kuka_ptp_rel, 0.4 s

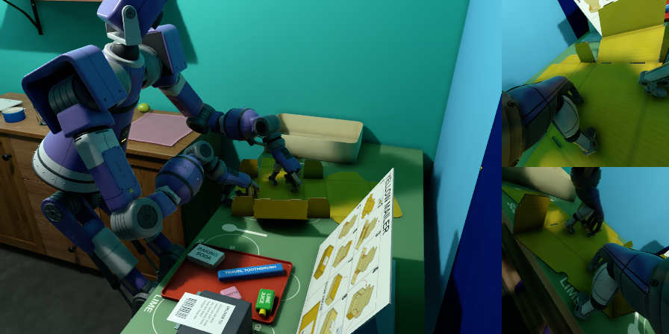R joints 53 17 -76 116 -7 -82 60, 370 79 762, 9 3 -100, 93 34 10, 34, tips 15 13 109, 15 80 110, 6 43 74, -10 40 66. L joints 38 34 -18 104 44 -65 -3, 490 186 763, -4 -9 -100, -89 46 0, 39, tips 17 -8 109, 15 -81 111, 6 -44 74, -10 -40 66. Torso joints 413. Base. Camera 679 -955 1461, -23 85 -47, 97 25 -2

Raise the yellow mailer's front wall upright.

R: PTP_REL {A1 -2.44, A2 2.19, A3 -2.27, A4 1.03, A5 -11.41, A6 5.33, A7 3.74}
R: GRIP(34.5)
R: SET_thumb({thumb_x 0.1, thumb_y -0.6, thumb_z 1.1})
L: PTP_REL {A1 0.06, A2 -0.03, A3 -0.02, A4 -0.10, A5 0.04, A6 0.01, A7 -0.05}
L: GRIP(44.1)
